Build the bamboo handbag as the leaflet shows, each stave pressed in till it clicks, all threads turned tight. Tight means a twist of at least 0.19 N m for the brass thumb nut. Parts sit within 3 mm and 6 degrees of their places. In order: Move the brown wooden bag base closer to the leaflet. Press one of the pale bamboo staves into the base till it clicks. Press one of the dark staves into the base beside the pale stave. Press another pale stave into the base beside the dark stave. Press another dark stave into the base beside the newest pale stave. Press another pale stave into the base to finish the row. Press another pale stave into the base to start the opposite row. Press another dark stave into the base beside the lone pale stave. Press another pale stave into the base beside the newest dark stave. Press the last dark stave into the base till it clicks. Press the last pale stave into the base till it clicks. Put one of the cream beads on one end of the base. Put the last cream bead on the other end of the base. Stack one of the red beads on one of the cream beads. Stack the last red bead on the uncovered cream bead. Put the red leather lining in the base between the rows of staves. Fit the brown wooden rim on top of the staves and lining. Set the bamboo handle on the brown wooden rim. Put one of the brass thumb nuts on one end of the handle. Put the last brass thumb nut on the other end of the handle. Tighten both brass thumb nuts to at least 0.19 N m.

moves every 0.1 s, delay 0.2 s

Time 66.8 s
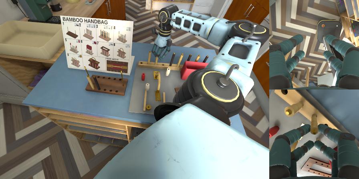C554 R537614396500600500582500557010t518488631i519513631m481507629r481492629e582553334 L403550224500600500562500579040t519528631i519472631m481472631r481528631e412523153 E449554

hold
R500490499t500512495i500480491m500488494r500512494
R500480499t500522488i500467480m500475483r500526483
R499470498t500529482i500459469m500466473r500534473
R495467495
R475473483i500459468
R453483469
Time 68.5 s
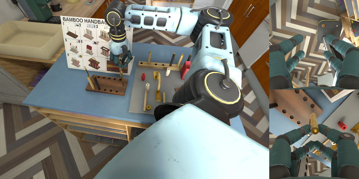C554 R482600359501600501582499557006t518490630i519512631m481505628r481495628e560548347 L403550224500600500562500579040t519528631i519472631m481472631r481528631e412523153 E449554

R460525471
R479526484
R494518494
hold
Rt500525486i500461471m500470477r500530477
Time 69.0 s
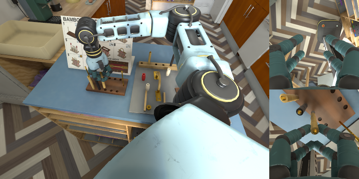C554 R463608346501600500582499558006t518490630i519512631m481505628r481495628e539548351 L403551224500600500562500579040t519528631i519472631m481472631r481528631e413523153 E449554

Rt500519490i500467479m500476484r500524484
Rt500514494i500475486m500484491r500516491
R500501499t500512496i500478489m500487493r500513493
R499503499502500499500t500512495i500477488e493497500
R498506499503500497500
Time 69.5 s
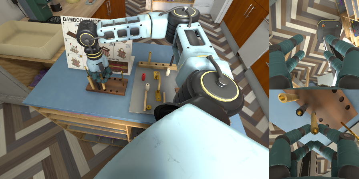C554 R462609346500600500582500558007t518489630i519513631m481505628r481495628e539549351 L403551224500600500562500579040t519528631i519472631m481472631r481528631e412523153 E449554

R498508499503500497500
R499509499
R501510499
R501509499
R501506499
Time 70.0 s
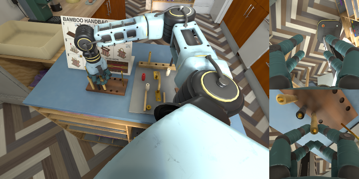C554 R462613346503600503582496558008t518488631i519512631m481506628r481495628e536549351 L403551224500600500562500579040t519528631i519472631m481472631r481528631e412523153 E449554

Rt500516492i500474485m500482489r500518489
Rt500519490i500470482m500478486r500522486
Rt500522489i500467479m500474483r500525483
R502504501t500524487i500464475m500471479r500529479
R502502501t500528483i500459468m500467473r500533473
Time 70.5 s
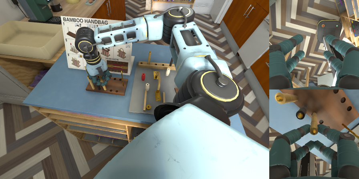C554 R461614346503600504582496558007t518488630i519512630m481505628r481495628e536550352 L403551224500600500562500579040t519528631i519472631m481472631r481528631e412523154 E449554

R503495501
R503488501499500499500
R503487501
Rt500523488i500465476m500473480r500527480
Rt500518492i500472483m500480487r500520487
